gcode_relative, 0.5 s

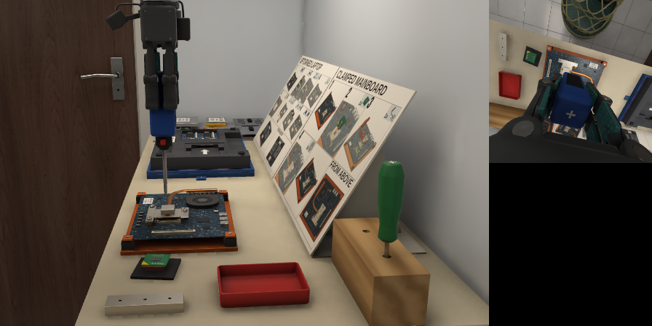R 538 134 241, -1 0 -100, -29 96 0, 42. Base. Camera 874 -703 365, -22 94 -26, 97 22 0

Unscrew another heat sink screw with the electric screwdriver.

G91 G1 X-26.4 Y3.5 Z-1.2 A0.0 B0.0 C0.0 S35.8
